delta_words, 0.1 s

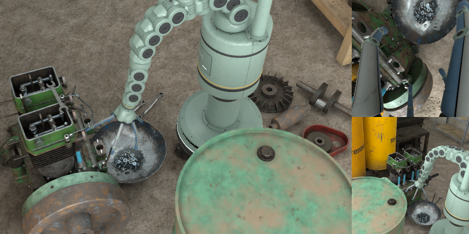R -209 1800 1294, -28 95 -12, 44 2 -90, 182, tips 0 -100 191, 138 -45 165, 59 81 192, -59 81 192, -138 -45 165. Camera 2221, 2 79 62, 100 -3 0

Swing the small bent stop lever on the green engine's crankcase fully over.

R right 2 up 4 near 1 tipaway 0t500500500m500500500r503497501l500500500
